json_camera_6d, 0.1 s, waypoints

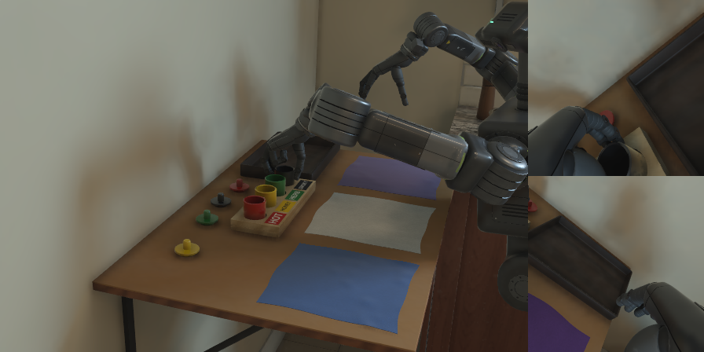R 330 -211 1794, -1 93 36, -94 -13 31, 96, tips 15 -12 123, 21 106 124, 4 106 125, -13 107 122, -28 104 102. L 51 -7 1621, -1 93 36, 94 13 -31, 42, tips 15 -16 125, 24 -73 125, 7 -74 125, -10 -42 56, -22 -42 51. Base. Camera 1531, 1 -93 -36
{"right": {"position": [0.330, -0.211, 1.794], "rotation": [-0.340, 0.334, -0.879, -0.940, -0.134, 0.313], "gripper": 0.096, "thumb": [0.015, -0.012, 0.123], "index": [0.021, 0.106, 0.124], "middle": [0.004, 0.106, 0.125], "ring": [-0.013, 0.107, 0.122], "little": [-0.028, 0.104, 0.102]}, "left": {"position": [0.051, -0.007, 1.621], "rotation": [0.340, -0.335, 0.879, 0.940, 0.133, -0.313], "gripper": 0.042, "thumb": [0.015, -0.016, 0.125], "index": [0.024, -0.073, 0.125], "middle": [0.007, -0.074, 0.125], "ring": [-0.010, -0.042, 0.056], "little": [-0.022, -0.042, 0.051]}, "base": [0.000, 0.000, 0.000]}

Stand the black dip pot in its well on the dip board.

{"right": {"position": [0.330, -0.211, 1.794], "rotation": [-0.350, 0.335, -0.875, -0.937, -0.138, 0.321], "gripper": 0.096, "thumb": [0.015, -0.012, 0.123], "index": [0.021, 0.106, 0.124], "middle": [0.004, 0.106, 0.125], "ring": [-0.013, 0.107, 0.122], "little": [-0.028, 0.104, 0.102]}, "left": {"position": [0.051, -0.007, 1.621], "rotation": [0.340, -0.337, 0.878, 0.940, 0.133, -0.314], "gripper": 0.045, "thumb": [0.015, -0.014, 0.125], "index": [0.024, -0.075, 0.126], "middle": [0.007, -0.076, 0.125], "ring": [-0.010, -0.042, 0.056], "little": [-0.021, -0.042, 0.051]}, "base": [0.000, 0.000, 0.000]}
